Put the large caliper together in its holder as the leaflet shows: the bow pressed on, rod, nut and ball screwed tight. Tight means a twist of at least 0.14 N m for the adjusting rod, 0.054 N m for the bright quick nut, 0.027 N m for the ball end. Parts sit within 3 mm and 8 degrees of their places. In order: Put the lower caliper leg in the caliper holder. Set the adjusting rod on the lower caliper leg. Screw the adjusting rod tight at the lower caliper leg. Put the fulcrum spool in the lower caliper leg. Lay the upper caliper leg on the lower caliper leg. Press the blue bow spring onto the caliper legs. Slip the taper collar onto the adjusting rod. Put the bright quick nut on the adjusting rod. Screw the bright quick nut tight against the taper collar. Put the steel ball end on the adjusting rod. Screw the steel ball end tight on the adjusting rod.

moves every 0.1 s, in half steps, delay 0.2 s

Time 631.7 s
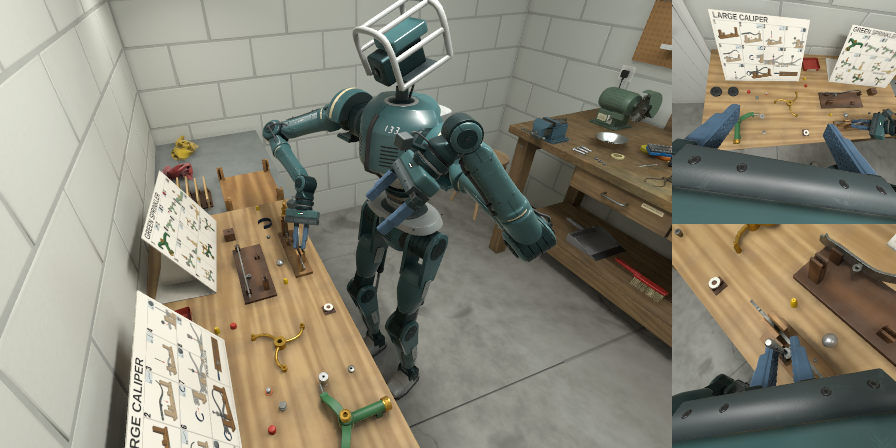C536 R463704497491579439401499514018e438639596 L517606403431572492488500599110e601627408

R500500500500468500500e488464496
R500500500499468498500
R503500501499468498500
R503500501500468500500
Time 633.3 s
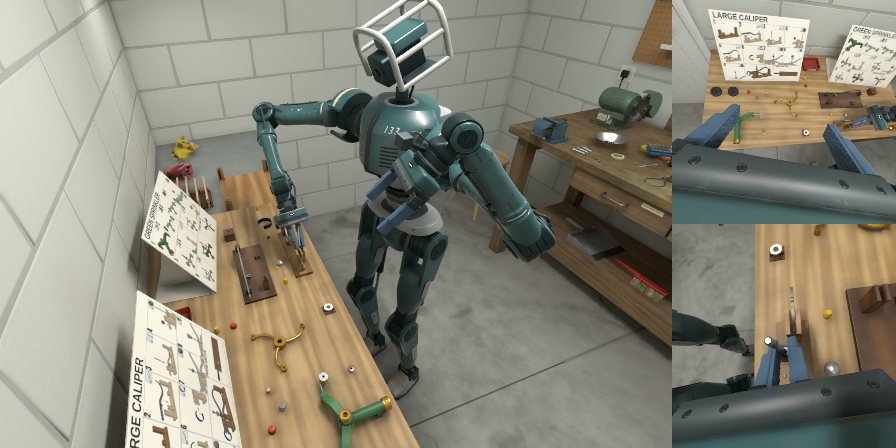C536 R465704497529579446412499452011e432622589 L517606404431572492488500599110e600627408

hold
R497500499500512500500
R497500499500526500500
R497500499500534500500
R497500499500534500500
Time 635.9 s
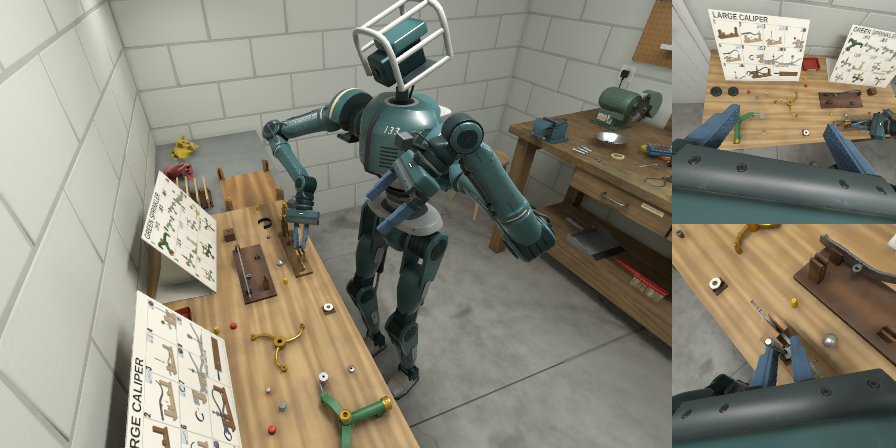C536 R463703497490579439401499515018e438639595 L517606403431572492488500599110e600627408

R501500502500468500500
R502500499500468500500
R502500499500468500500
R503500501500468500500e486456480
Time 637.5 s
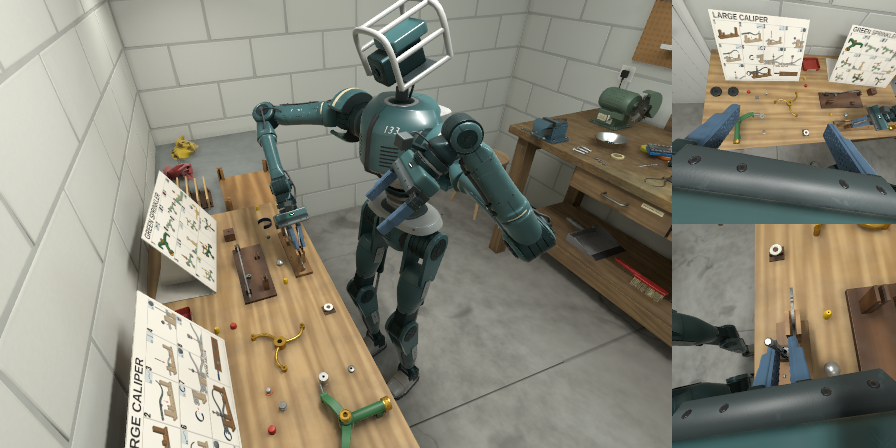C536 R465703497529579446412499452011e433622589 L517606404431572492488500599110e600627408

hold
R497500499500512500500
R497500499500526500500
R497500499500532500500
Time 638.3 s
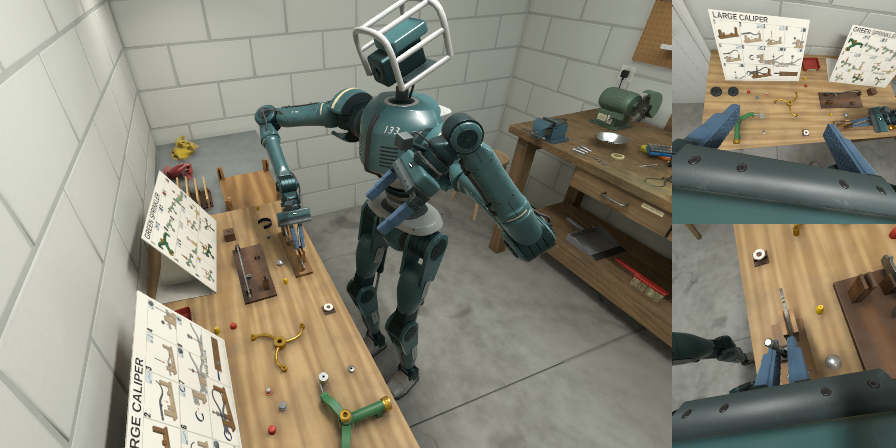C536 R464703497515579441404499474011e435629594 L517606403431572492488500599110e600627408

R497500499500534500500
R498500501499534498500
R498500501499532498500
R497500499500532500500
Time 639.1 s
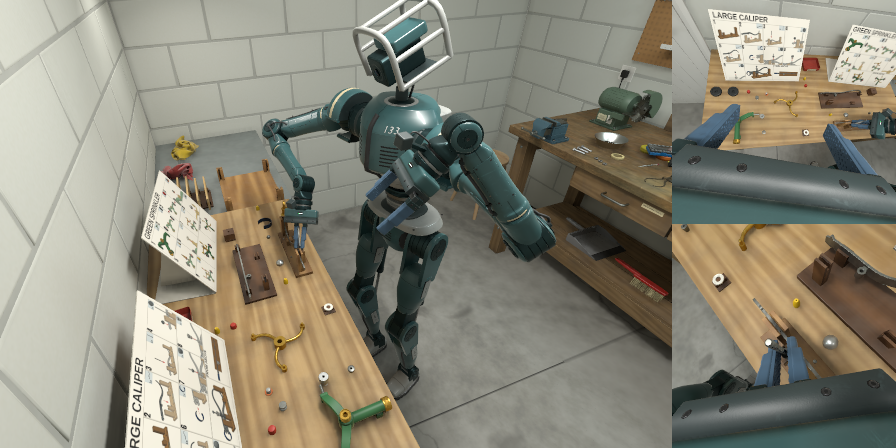C536 R463703497488578439402499519011e438641595 L517606403431572492488500599110e601627408

hold
R500500500500500500515
R500500500500500500509
hold
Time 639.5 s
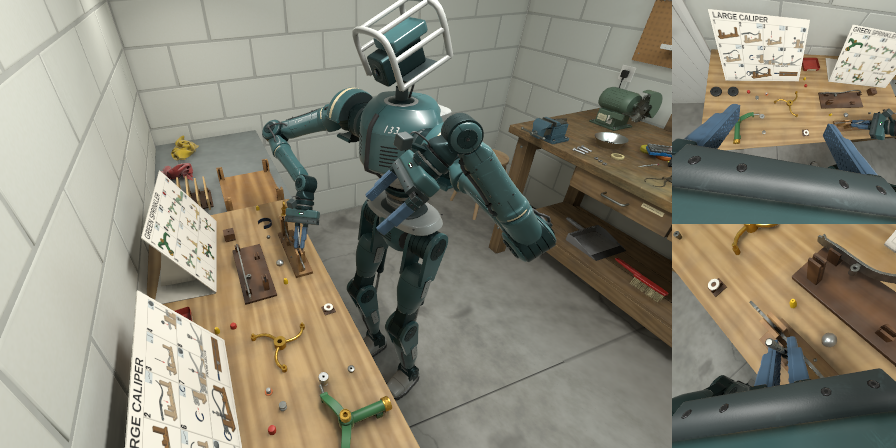C536 R463703497487579440402499520011e438641595 L517606403431572492488500599110e601627408

hold
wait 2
R503502501499486498500
R503502501499474498500
R503502501499468498500
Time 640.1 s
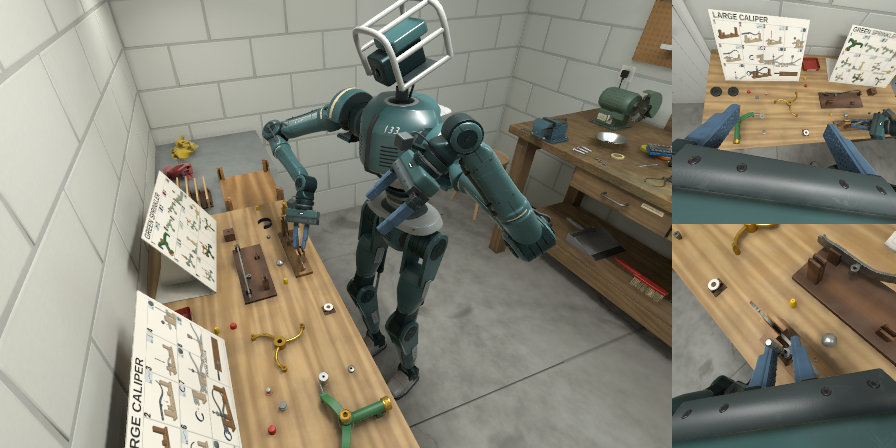C536 R463703497488579440402499519020e438640595 L517606403431572492488500599110e601627408

R503502501502468499500
R503502501502468499500
R503500501500468500500
R501500502499468498500
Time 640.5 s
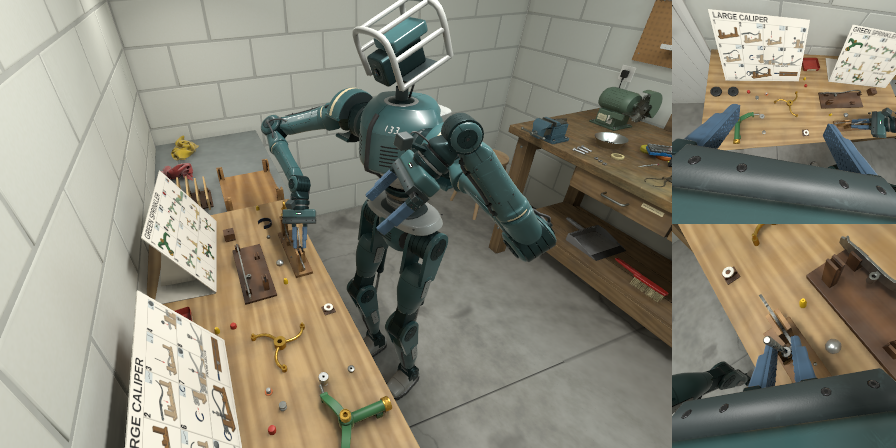C536 R464704497502579439400500497020e437634596 L517606404431572492488500599110e601627408

R501500502500468500500
R502502499500468500500e484456476
R503502501500468500500
R500502500500468500500e489466477
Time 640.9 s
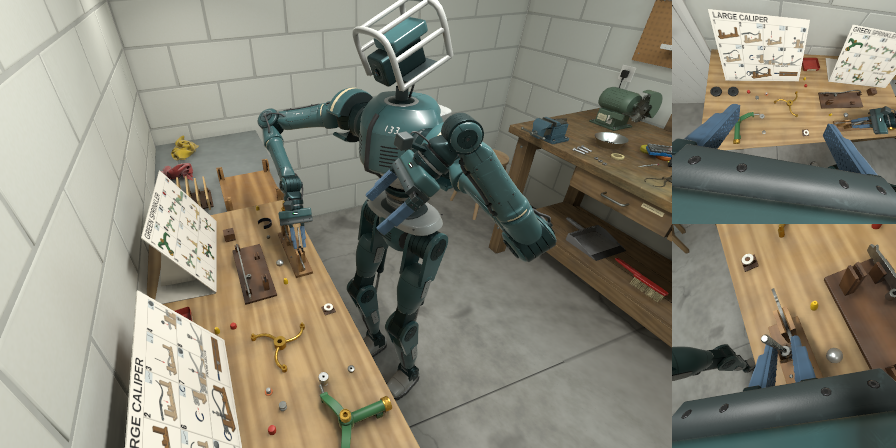C536 R464704497516579441403500474020e434627593 L517606404431572492488500599110e601627408

R501502502500470500500
R501500502500480500500
hold
hold
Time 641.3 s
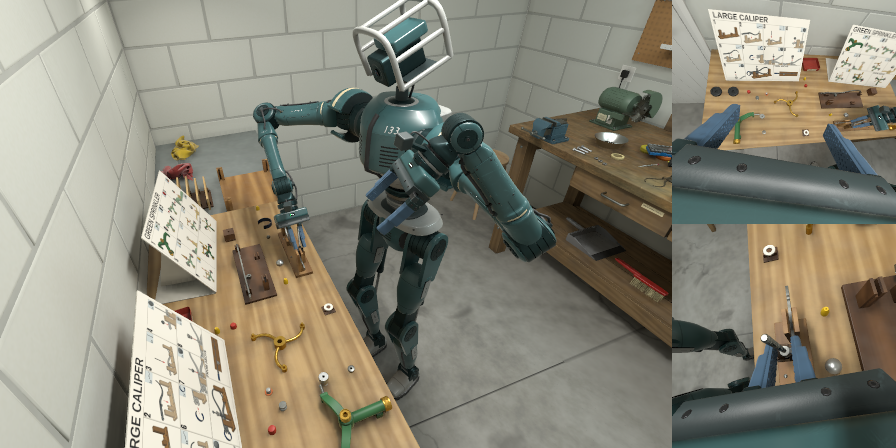C536 R465704497529579445411500454019e433622589 L517606404431572492488500599110e600627408

hold
R502500499500500500481
hold
hold
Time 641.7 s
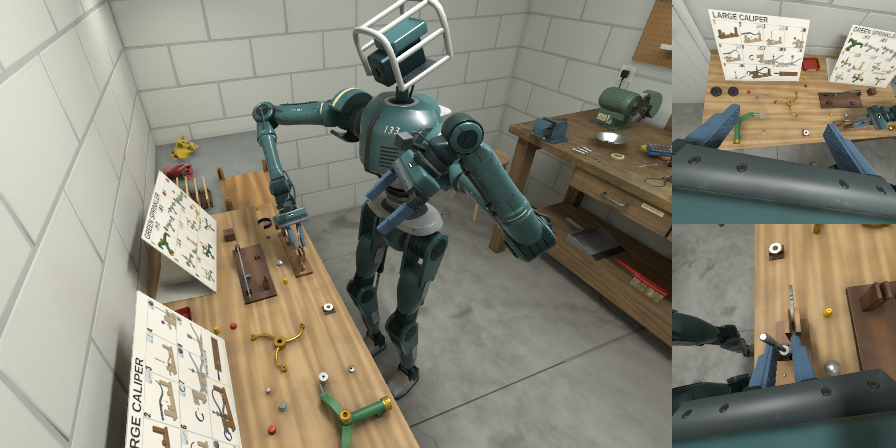C536 R465704497529579446412500453018e432622589 L517606403431572492488500599110e600627408

hold
hold
hold
R497500499500506500500
R497500499500518500500
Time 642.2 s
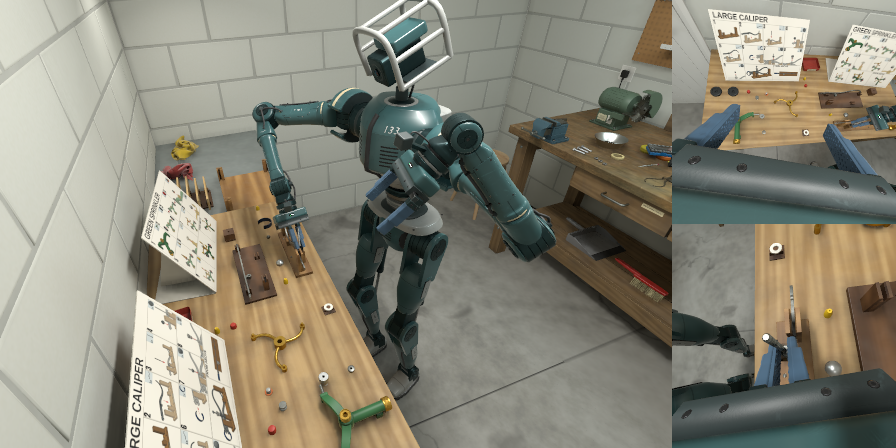C536 R465704497529579446412500453011e432622589 L517606404431572492488500599110e600627408

R497500499500530500500
R499500498500534500500
R497500499500534500500
R498500501500532500500
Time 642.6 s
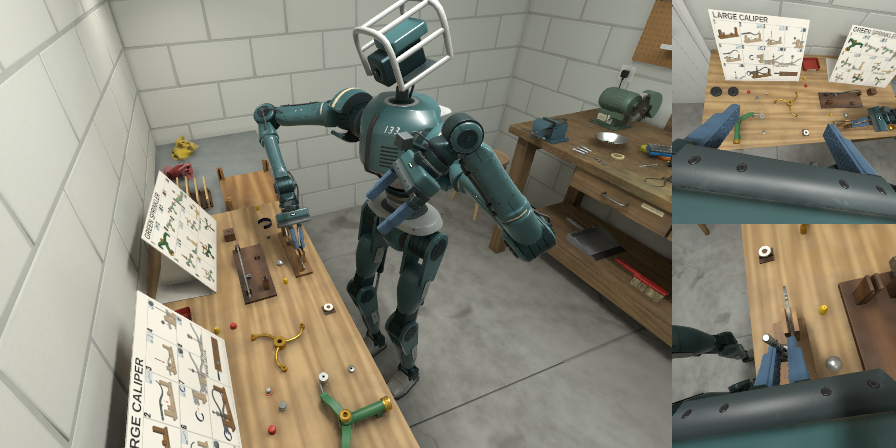C536 R464704497519579442405500468011e434626592 L517606403431572492488500599110e600627408

R498502501499532498500
R498502501501534497500
R497502499502534499500
R499502498502534499500
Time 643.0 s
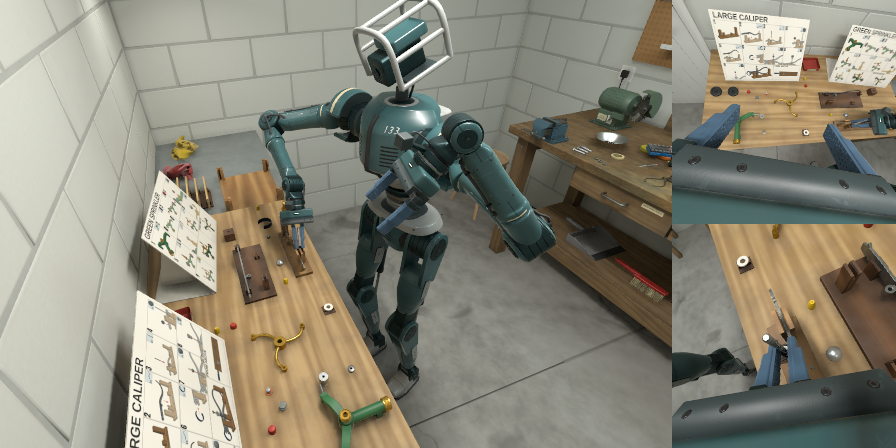C536 R464704497506579439400500491011e436633596 L517606404431572492488500599110e600627408

R498500501500532500500
R498500501499532498500
R497500499499526498500e503518492
R499500498500514500500
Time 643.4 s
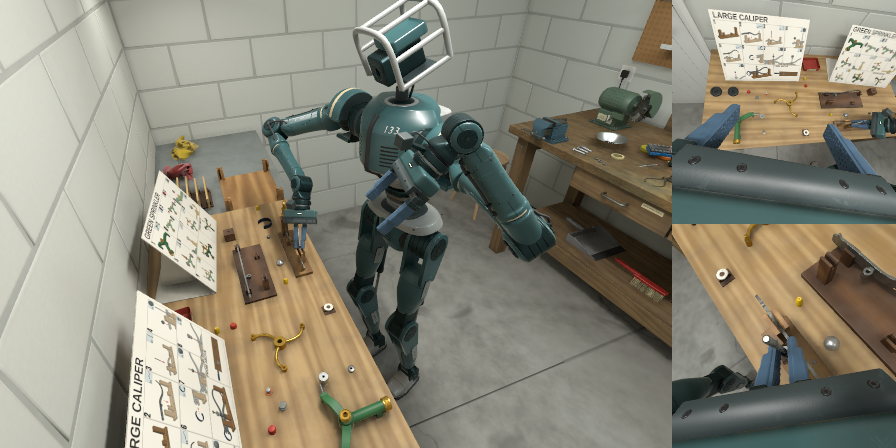C536 R463704497491579439401500514011e439640597 L517606403431572492488500599110e600627408

R500500500500504500500
hold
hold
R502500499500504500500
R500500500500508500500
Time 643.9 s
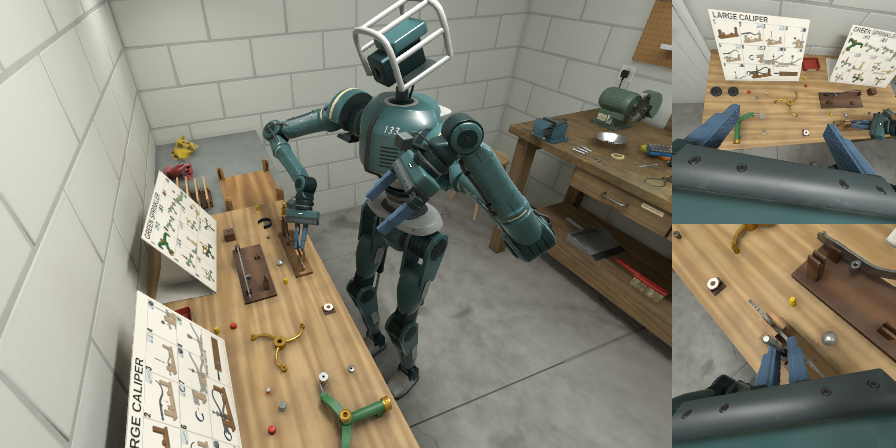C536 R463704497488579440402500521011e439641596 L517606403431572492488500599110e600627408

R500500500500512500500
R500500500500512500500
R500500500500510500500
R500500500500508500500
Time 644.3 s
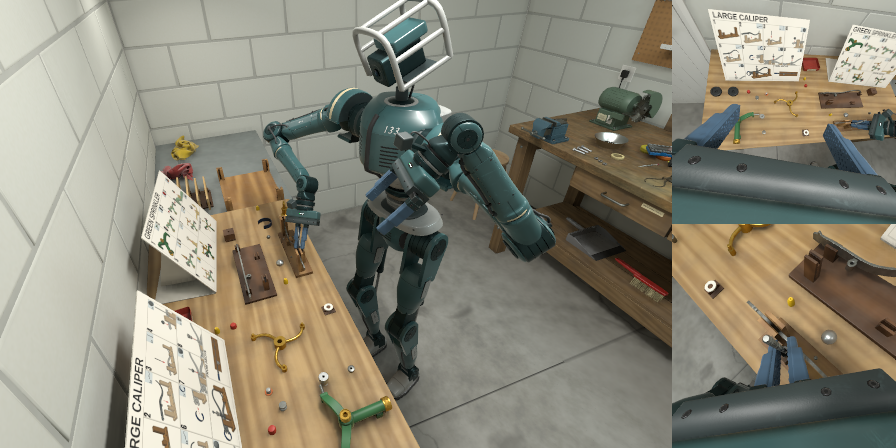C536 R463704497483579441404500527011e439643595 L517606403431572492488500599110e600627408

R500500500500508500500
R500500500500506500500
R500502500500504500500
hold
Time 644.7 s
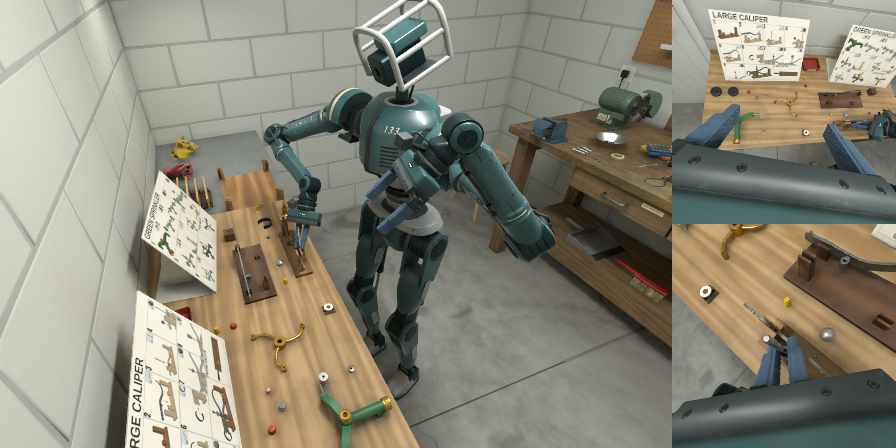C536 R463704497480579442405500532011e439645594 L517606403431572492488500599110e600627408

hold
R500502500501502497515
R500502500501502497506
R500500500500502500500
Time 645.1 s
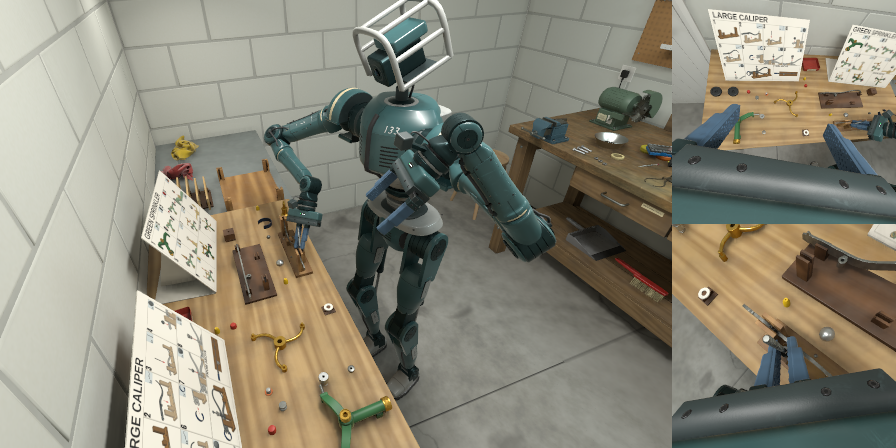C536 R463704497480579442406500533013e439645594 L517606404431572492488500599110e600627408

hold
hold
hold
R502500499500488500500
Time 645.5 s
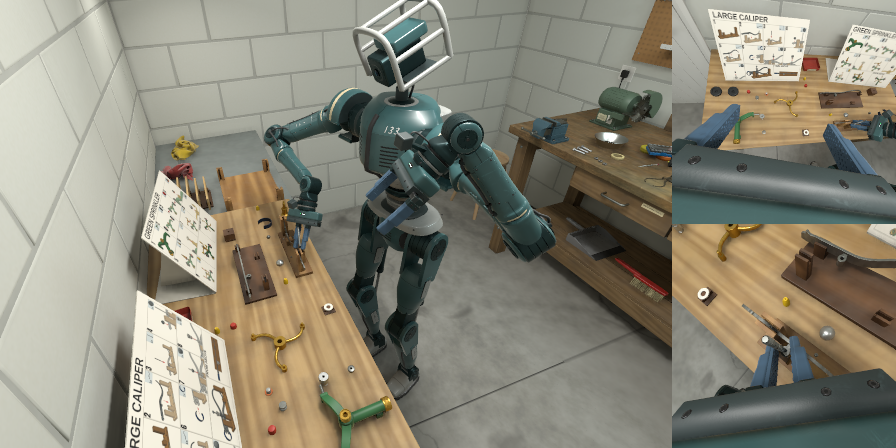C536 R463704497479579442406500534017e440645594 L517606403431572492488500599110e600627408

R502500499500478500500
R500500500500472500500
R500500500500468500500
R502500499499466498500e490464506
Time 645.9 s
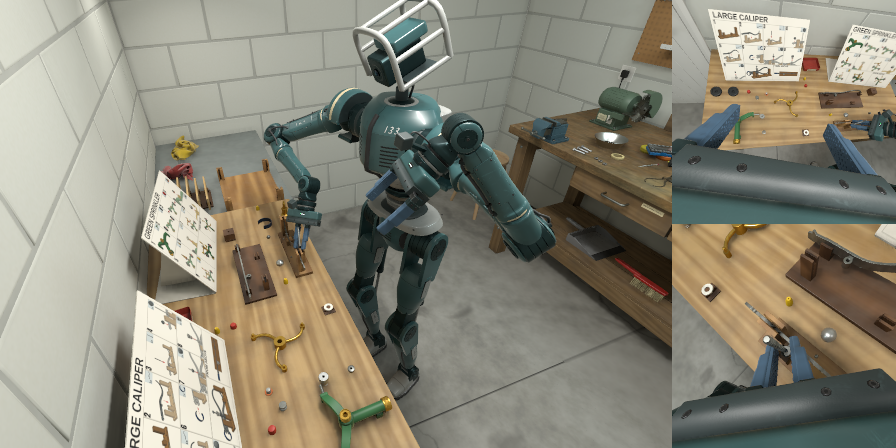C536 R463704497487579440402500521017e439642595 L517606404431572492488500599110e600627408

R502500499499468498500
R500500500500474500500
R500500500500480500500
hold
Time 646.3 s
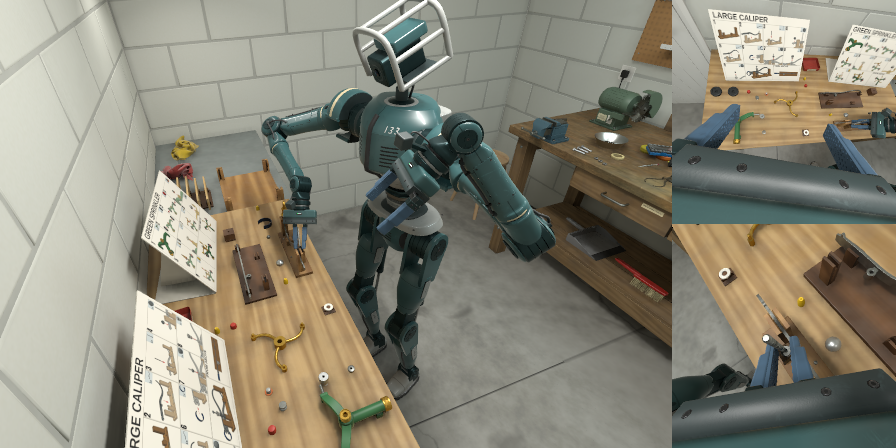C536 R464704497500579439400501501017e437636597 L517606403431572492488500599110e600627408

hold
hold
R500502500500500500484
hold
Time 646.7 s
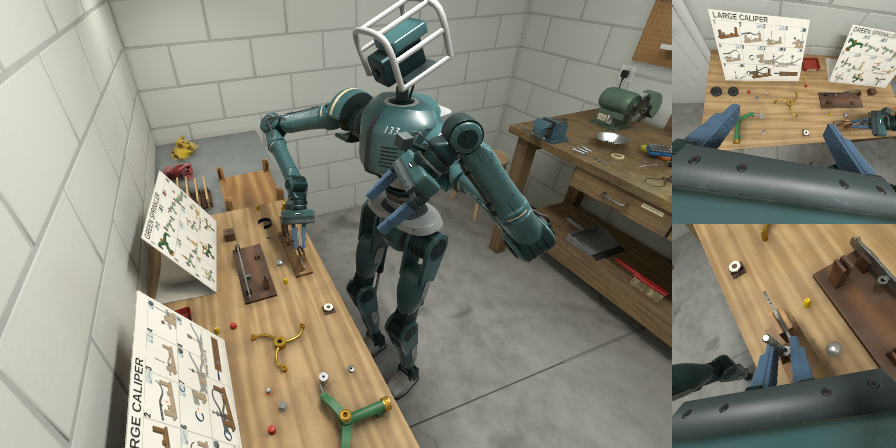C536 R464704497504579439400501495016e437634596 L517606404431572492488500599110e600627408

hold
R500500500
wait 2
R500500500500502500500
R500500500500504500500
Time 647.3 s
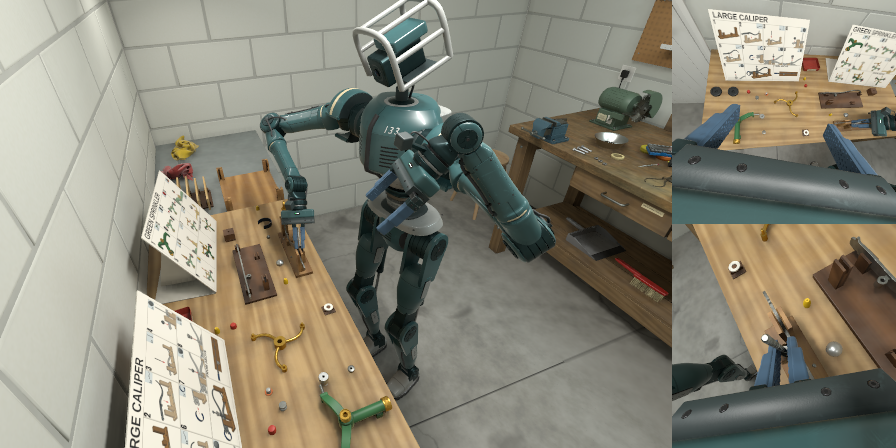C536 R464704497504579439400501494010e437634596 L517606403431572492488500599110e600627408

R500500500500506500500
R500500500500508500500
hold
R500500500500504500500
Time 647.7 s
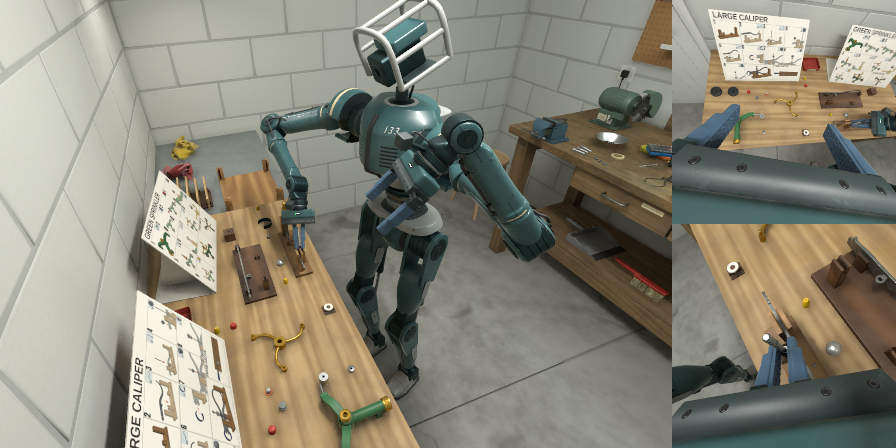C536 R464704497502579439400500498010e437636597 L517606403431572492488500599110e600627408

R500500500502504499500
hold
R500500500500504500500
hold
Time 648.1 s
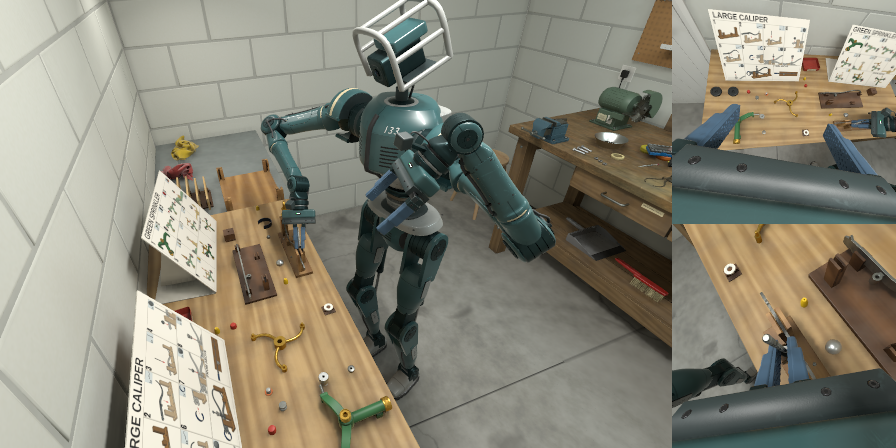C536 R464704497500579439400500500011e437636596 L517606403431572492488500599110e600627408

R500500500499504498500
hold
R500500500500504500500
hold
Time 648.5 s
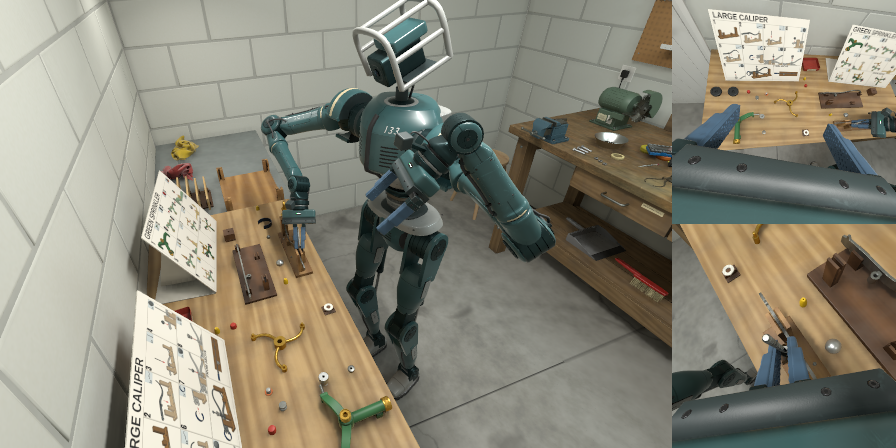C536 R464704497499579439400500502011e437637597 L517606403431572492488500599110e600627408

R500500500500504500500
hold
R500500500500506500500
R500500500500506500500
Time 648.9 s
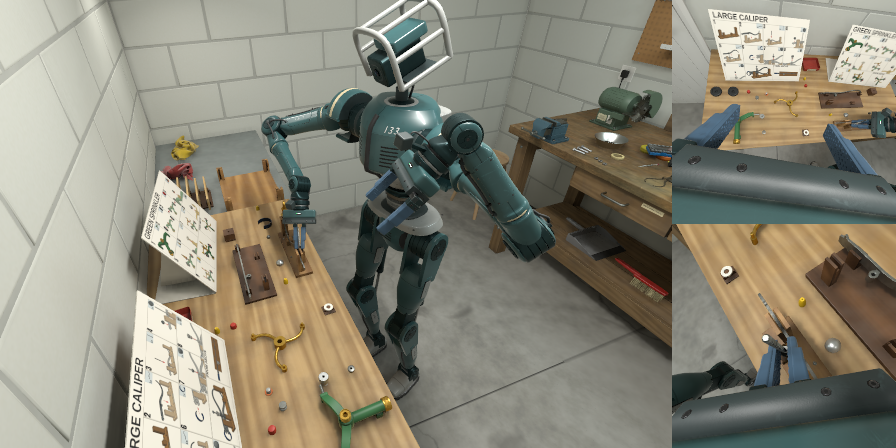C536 R464704497498579439400500504011e438637597 L517606403431572492488500599110e600627408

R500500500500506500500
hold
R500500500501504497500
hold
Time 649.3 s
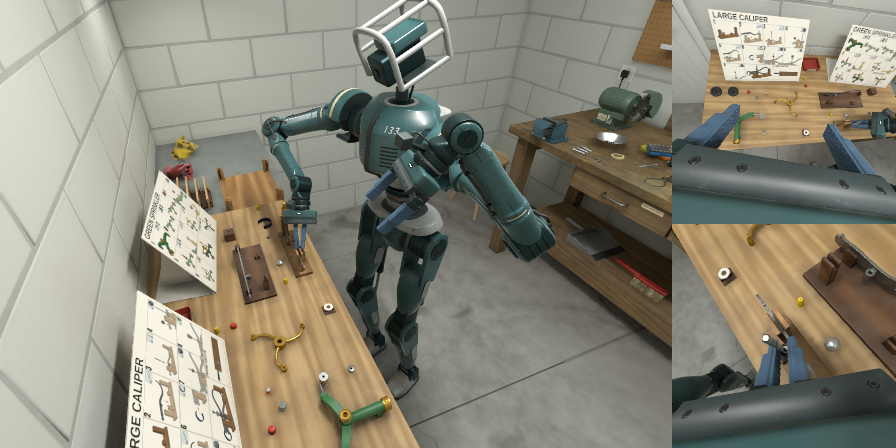C536 R464704497496579439400500507011e438638597 L517606403431572492488500599110e600627408

R500500500500504500500
hold
R500500500500506500500
R500500500500508500500
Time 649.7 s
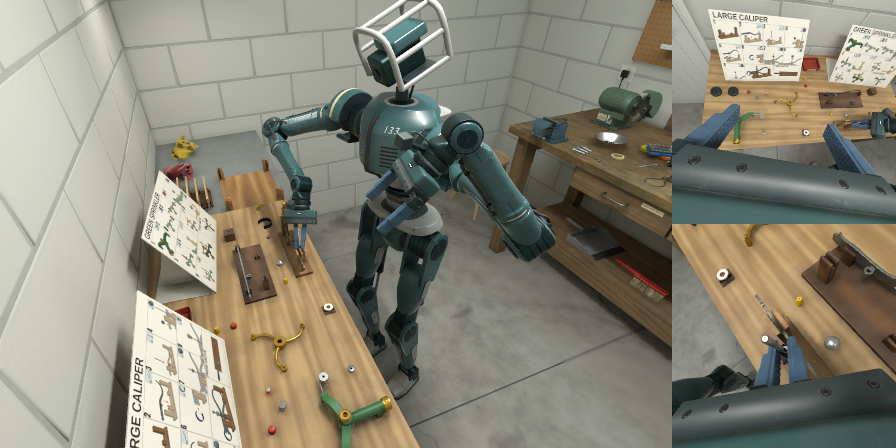C536 R464704497495579439400500509011e438639597 L517606403431572492488500599110e600627408

hold
R500500500500506500500
hold
R500500500500504500500
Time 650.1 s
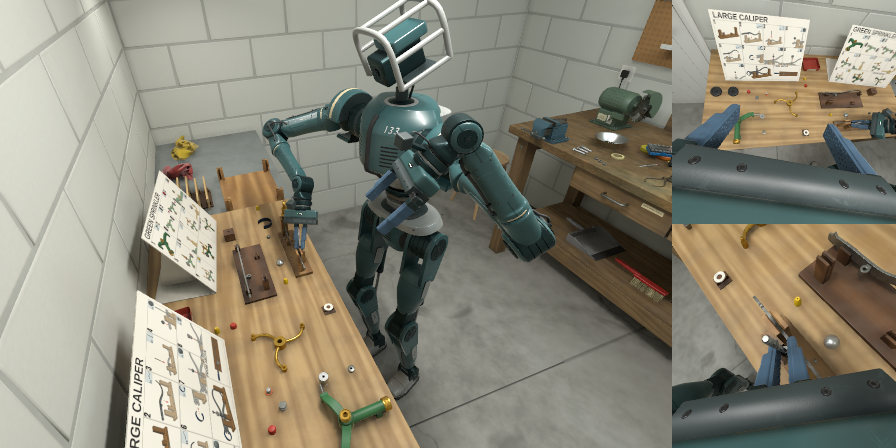C536 R463704497491579439401500514010e438640596 L517606403431572492488500599110e600627408

hold
hold
hold
R500500500500506500500
R500500500500510500500
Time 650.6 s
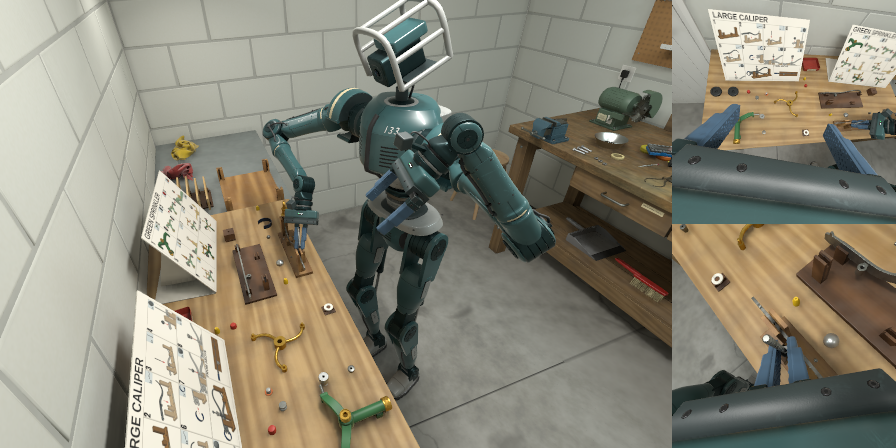C536 R463704497491579439401500515010e438640596 L517606403431572492488500599110e600627408

R500500500499510498500
R500500500499510498500
R500500500500510500500
R500502500500510500500e500504489
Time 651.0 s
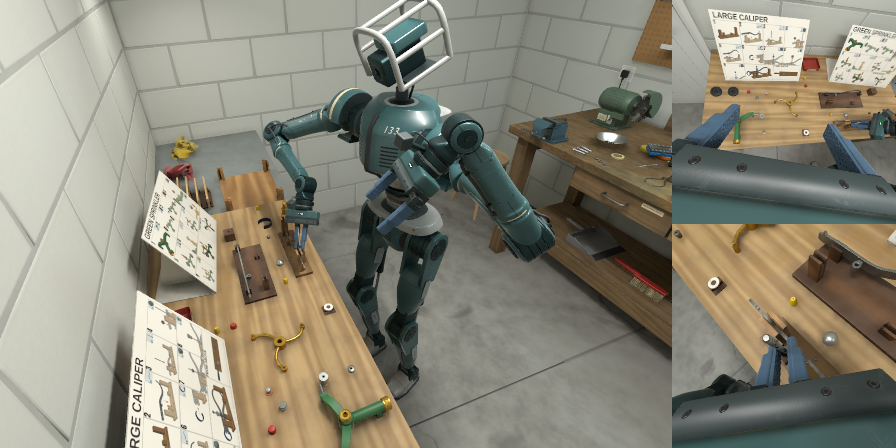C536 R463704497487579440402501522010e439642596 L517606403431572492488500599110e600627408

R500502500502508499500
R500502500502506499500
hold
R500502500500504500500
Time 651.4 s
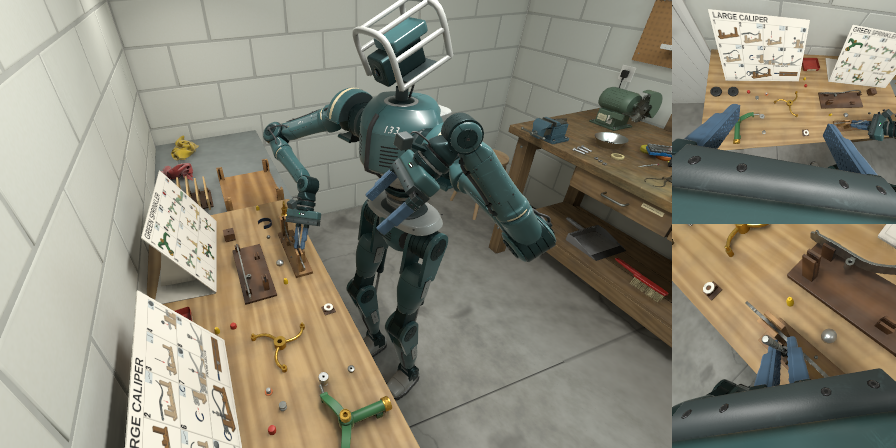C536 R463704497483579441404500527011e439643594 L517606403431572492488500599110e600627408

hold
hold
R500502500500500500515
R500502500500500500507
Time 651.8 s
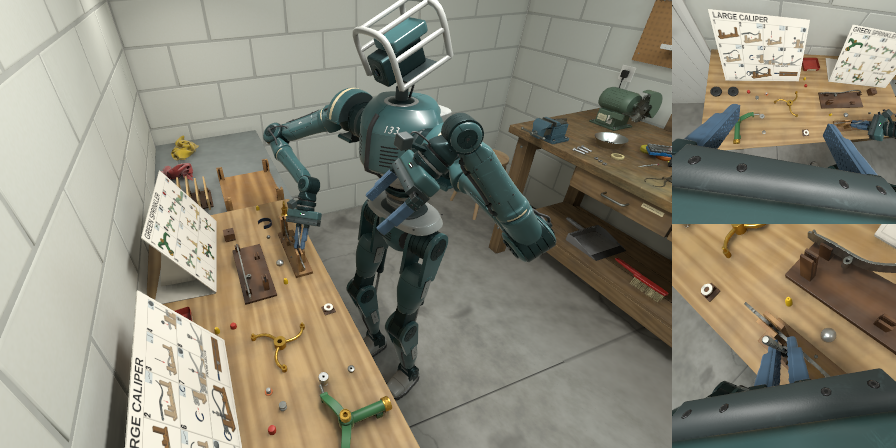C536 R463704497482579441404500529011e439643594 L517606404431572492488500599110e600627408

R500500500
hold
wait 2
R500500500499492498500
R497498499499482498500
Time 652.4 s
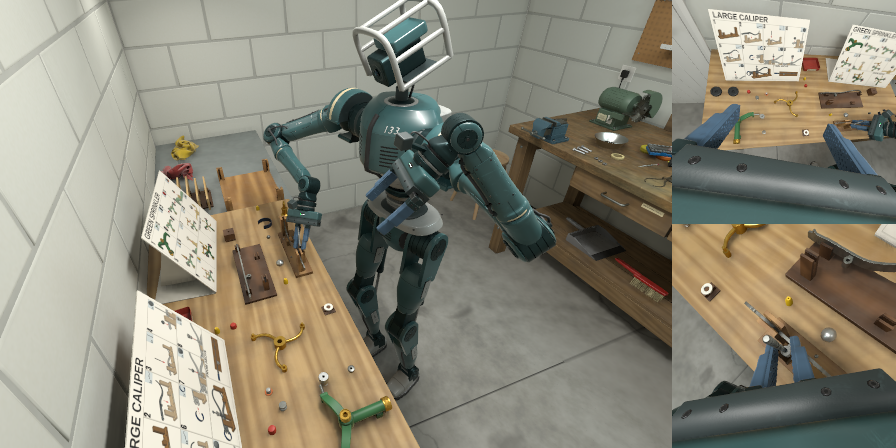C536 R463704497482579441404500529018e439644594 L517606403431572492488500599110e600627408

R497498499500474500500
R500498500500474500500
R502500499498478501500
R500500500498484501500
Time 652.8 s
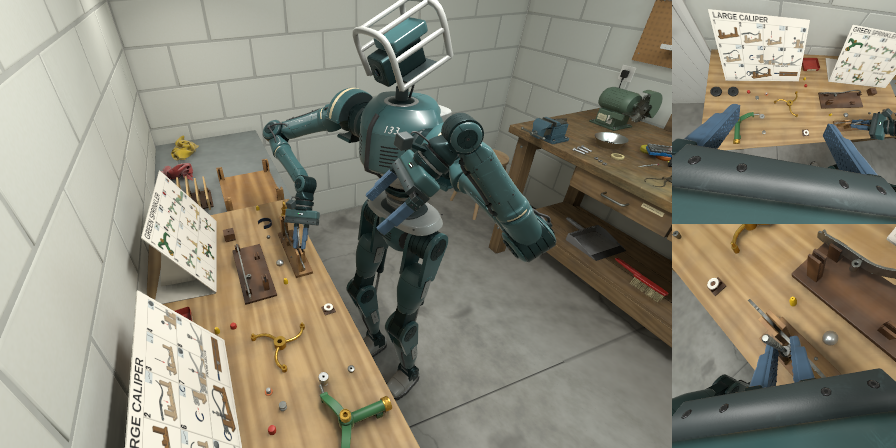C536 R463704497492579439401501513018e438639596 L517606404431572492488500599110e600627408

hold
R500498500
hold
R500500500500500500482
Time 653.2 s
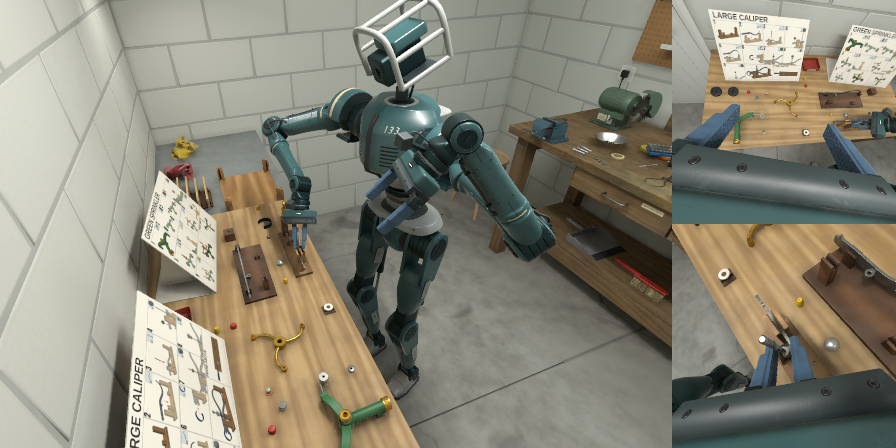C536 R463704497496579438400500506018e438638597 L517606403431572492488500599110e600627408

R500500500
hold
hold
hold
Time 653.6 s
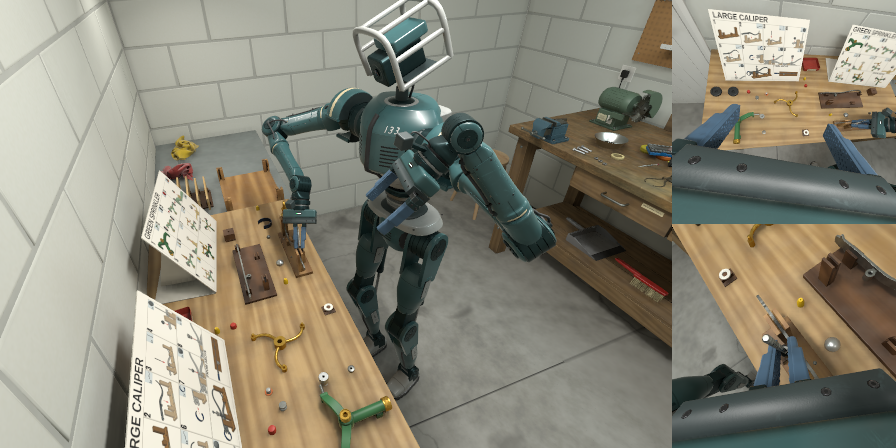C536 R463704497496579438400500506011e438638597 L517606403431572492488500599110e600627408

hold
R500500500500502500500
R500500500500506500500
R498500501500508500500
R498500501500510500500
hold
R500500500502506499500
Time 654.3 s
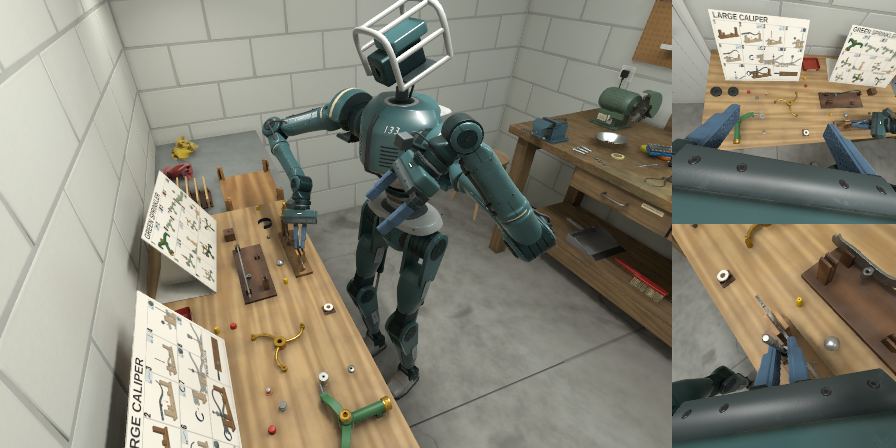C536 R463704497494579438400500510011e438639597 L517606403431572492488500599110e600627408

hold
R500500500500504500500
hold
R500500500500504500500
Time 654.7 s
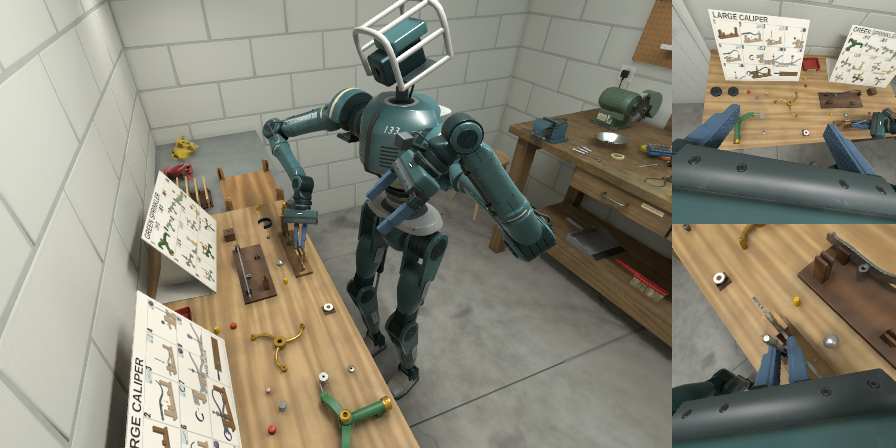C536 R463704497492579439401501513010e438640596 L517606403431572492488500599110e600627408

R498500501500506500500
R498500501500510500500
R500500500500510500500
R499500498500510500500
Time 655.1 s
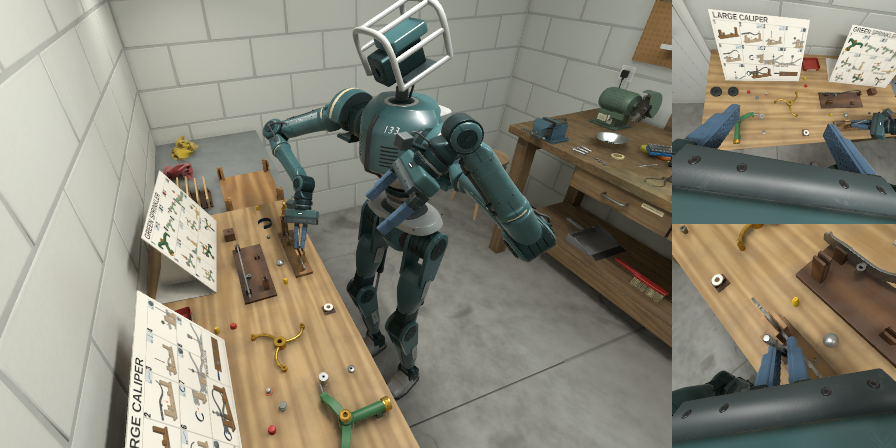C536 R463704497490579439401500517010e439641596 L517606403431572492488500599110e600627408

R499500498500510500500
R500502500500510500500
R500502500500510500500
R500502500500510500500e497502493
